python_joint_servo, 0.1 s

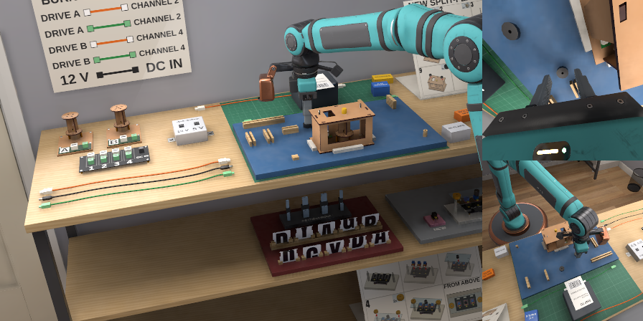R joints -43 14 91 0 74 -55, 601 497 56, 1 0 -100, -99 -14 -1, 45. Camera -995 382 808, 86 17 -48, 15 -99 -8
arm.servo_j([-0.745, 0.247, 1.593, -0.005, 1.295, -0.968])
arm.gripper.move(0.045)

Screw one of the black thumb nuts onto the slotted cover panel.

arm.servo_j([-0.746, 0.249, 1.601, -0.004, 1.283, -0.967])
